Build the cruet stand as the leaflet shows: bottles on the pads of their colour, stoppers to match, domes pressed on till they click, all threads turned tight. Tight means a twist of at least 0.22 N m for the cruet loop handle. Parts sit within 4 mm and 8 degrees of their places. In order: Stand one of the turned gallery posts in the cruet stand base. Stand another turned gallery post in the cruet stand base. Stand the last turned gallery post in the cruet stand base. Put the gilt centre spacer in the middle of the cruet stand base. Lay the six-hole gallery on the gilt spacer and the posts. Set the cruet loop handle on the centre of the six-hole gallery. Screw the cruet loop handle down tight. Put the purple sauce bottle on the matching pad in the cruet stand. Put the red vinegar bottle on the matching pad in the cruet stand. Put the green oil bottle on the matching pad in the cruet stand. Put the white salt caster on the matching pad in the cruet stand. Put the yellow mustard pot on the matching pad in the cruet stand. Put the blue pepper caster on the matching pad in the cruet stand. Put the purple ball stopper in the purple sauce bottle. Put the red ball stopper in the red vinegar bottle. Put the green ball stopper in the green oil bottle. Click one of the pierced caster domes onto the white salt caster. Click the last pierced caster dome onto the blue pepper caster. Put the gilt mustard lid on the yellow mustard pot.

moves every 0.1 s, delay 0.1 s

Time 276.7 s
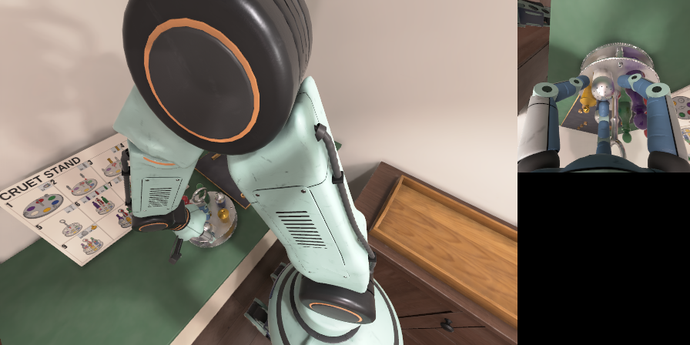C552 R459649313514596525424494565047t500468646i527516647m473516646e497515288

Rt500504500i496497500m504498500
R500500500t500504500i496497500m504498500
Rt500504500i496497500m504497500
Rt500504500i495498500m504497500
Rt500504500i495498500m499500500
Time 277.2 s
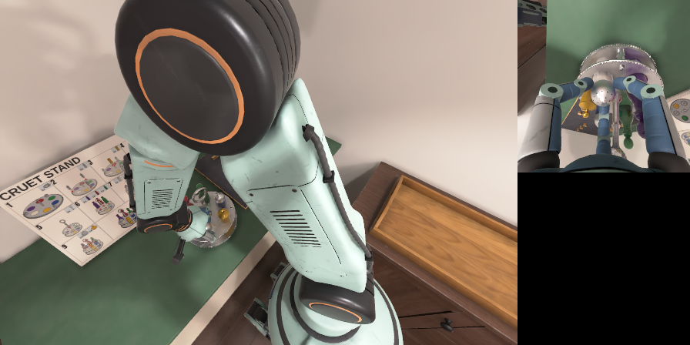C552 R459651314514596526424494565034t500474646i521512647m478513647e495517289

Rt500503499i495498498m504497498
R500500500499500500500t500508497i488493494m513493494
R501500501498500501500t500510495i486491492m517491492
R501499501498500502500
R502498502496500503500t500510496m514492494
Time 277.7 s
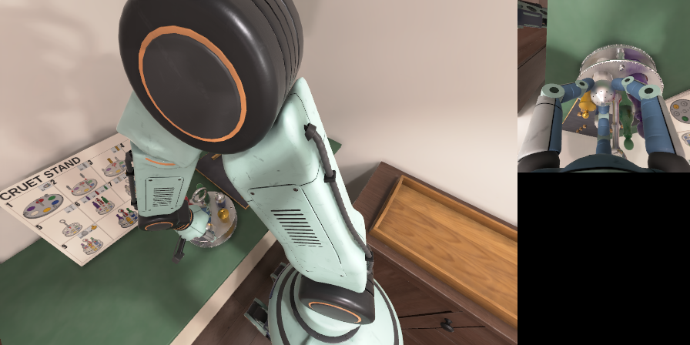C552 R460651314513596524424494565031t500476646i519510646m479512646e495516289

R502498503494500504500i486493493
R503499503493500505500m513492494
R503499503492500505500
R503499504492500505500
R503499504493500505500
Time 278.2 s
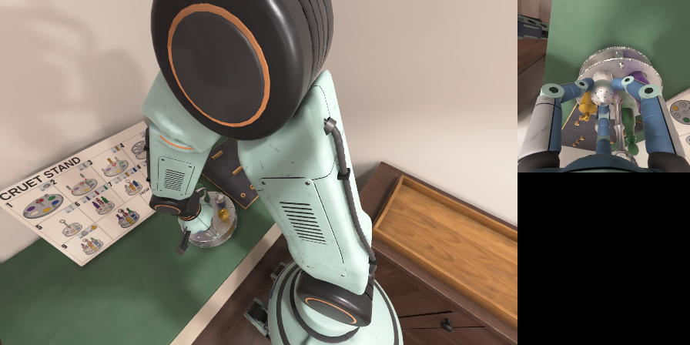C552 R461650315505599512425496566031t500476646i519510646m479512646e500515291

R503500503494500505500
R502501502495500504500
R501501501
R500502500t500512495i484493492m515491493
R500502500t500514494i482491491m517490492
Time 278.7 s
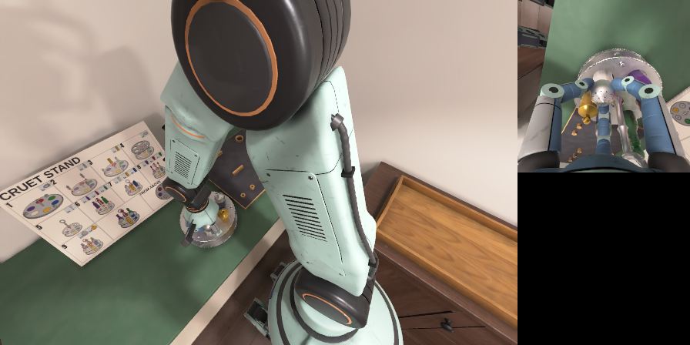C552 R461651316498600503425497566031t500476646i519510646m479512646e503514293

R500502500t500515493i481490489m519489490
hold
Rt500515494i481490490
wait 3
Rt500508497i490495496m510494496
Rt500500499i499500500m501500500
Rt500498500i502501500m498501500
Rt500496500i503502500m497502500
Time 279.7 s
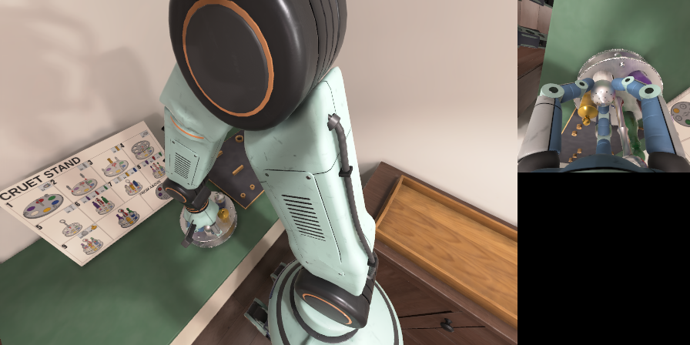C552 R461651316498600503425497566032t500475646i520511646m479512646e502514293

Rt500490500i510506500m492505500
Rt500490500i511507500m491505500
Rt500494500i507505500m494503500
hold
Rt500500501
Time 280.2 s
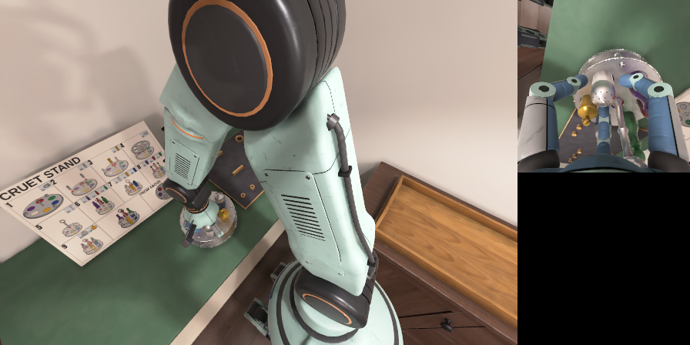C552 R461651316498600503425497566054t500464646i530517646m470517646e502514293

hold
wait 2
R500494500m500500501
R500483500
R501473500
R501468499
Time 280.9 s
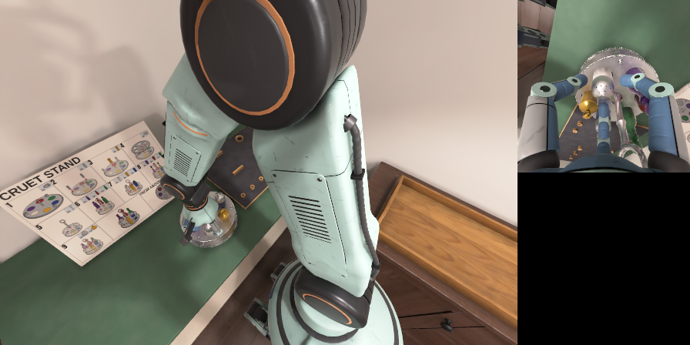C552 R461646316498600503425496566055t500464647i531518646m469518647e505513292

R505460497
R512450493
R521445488499500499500
R528448483497500499500
R527457483
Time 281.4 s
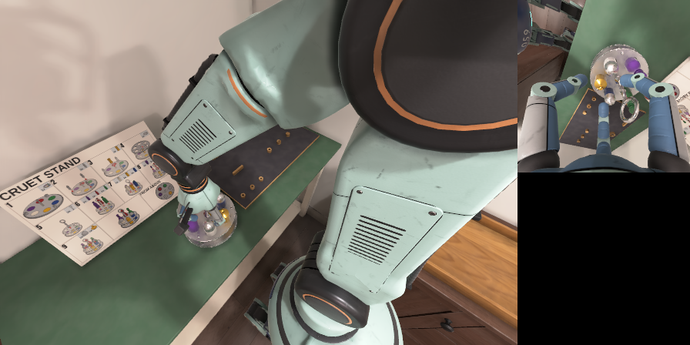C552 R468621312498600503425497566055t500464647i531518646m470518647e527506280

R520470487498501498500
R512482493
R505492497499500499500
R502497499
hold
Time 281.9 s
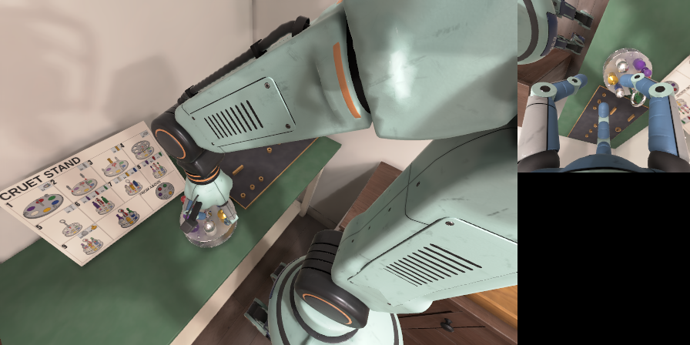C552 R476609307499600500425499567055t500464647i531518646m470517647e543505270

hold
hold
hold
hold
hold
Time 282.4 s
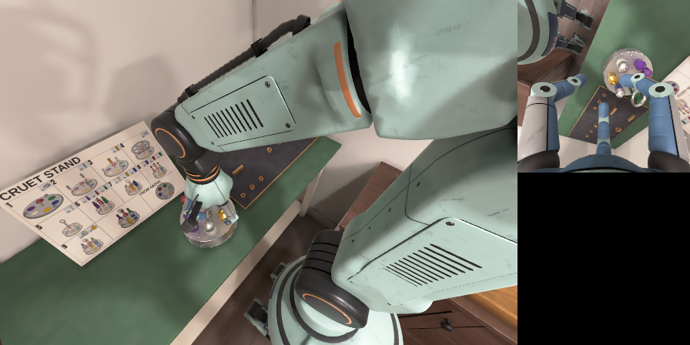C552 R476609307499600500425499567055t500464647i531518646m470517647e543505270

hold
hold
hold
hold
hold
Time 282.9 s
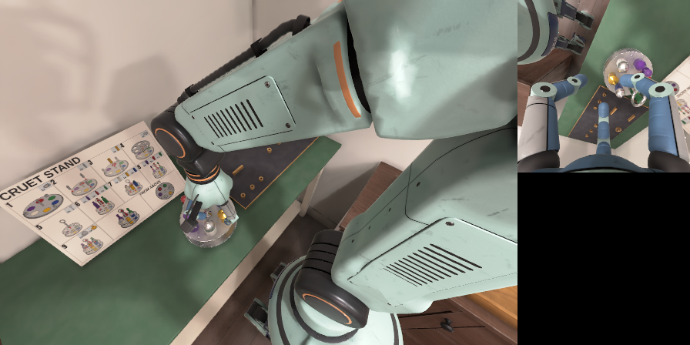C552 R476609307499600500425499567055t500464647i531518646m470517647e543505270

done
